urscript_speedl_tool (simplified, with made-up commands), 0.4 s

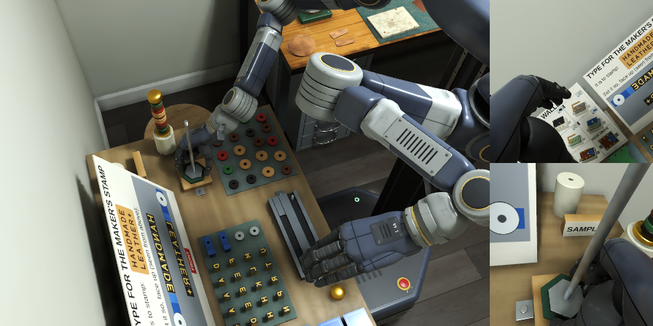R -136 1164 714, -5 92 -38, -98 3 20, 37, tips 15 11 124, 15 82 125, 6 43 74, -10 40 66, -21 39 59. L 153 761 301, -25 97 -5, 95 26 18, 96, tips 15 12 123, 21 -106 124, 4 -106 125, -13 -107 122, -28 -104 102. Base. Camera 2022, 0 85 53, 100 0 0

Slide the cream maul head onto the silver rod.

right: speedl(in_tool([-0.013, -0.001, -0.036, 0.00, 0.00, 0.00]), a=5)
right: rq_move(145)
right: set_thumb([0.000, -0.008, 0.000])
right: set_index([0.000, 0.010, 0.000])
right: set_middle([0.000, 0.000, 0.000])
right: set_ring([0.000, 0.000, 0.000])
right: set_little([0.000, 0.000, 0.000])
left: speedl(in_tool([0.000, 0.000, 0.000, 0.00, 0.00, 0.00]), a=5)
left: rq_move(0)
left: set_thumb([0.000, 0.000, 0.000])
left: set_index([0.000, 0.000, 0.000])
left: set_middle([0.000, 0.000, 0.000])
left: set_ring([0.000, 0.000, 0.000])
left: set_little([0.000, 0.000, 0.000])
set_base([0.000, 0.000, 0.000])
